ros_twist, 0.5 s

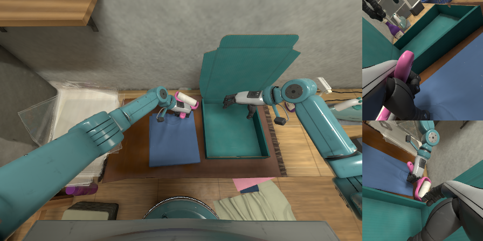R 573 -234 200, 0 1 -100, 50 87 1, 90, tips 15 -6 124, 21 99 125, 4 99 125. L 616 -9 53, 0 0 -100, -14 99 0, 3, tips 0 -22 124, 19 -42 64, 5 -39 65. Base. Head 0 65. Camera 285 0 725, 42 0 -91, 0 -100 0

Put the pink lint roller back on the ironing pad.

right_twist: {linear: {x: 0.000, y: 0.000, z: 0.000}, angular: {x: 0.00, y: 0.00, z: 0.00}}
right_gripper: {position: 0.090}
right_thumb: {thumb_x: 0.000, thumb_y: 0.000, thumb_z: 0.000}
right_index: {index_x: 0.000, index_y: 0.000, index_z: 0.000}
right_middle: {middle_x: 0.000, middle_y: 0.000, middle_z: 0.000}
left_twist: {linear: {x: -0.008, y: -0.016, z: 0.030}, angular: {x: -0.07, y: 0.09, z: 0.14}}
left_gripper: {position: 0.004}
left_thumb: {thumb_x: 0.000, thumb_y: 0.000, thumb_z: 0.000}
left_index: {index_x: 0.000, index_y: -0.001, index_z: 0.002}
left_middle: {middle_x: 0.002, middle_y: 0.000, middle_z: 0.003}
cmd_vel: {linear: {x: 0.000, y: 0.000}, angular: {z: 0.000}}
head: {pan: 0.00, tilt: 0.00}
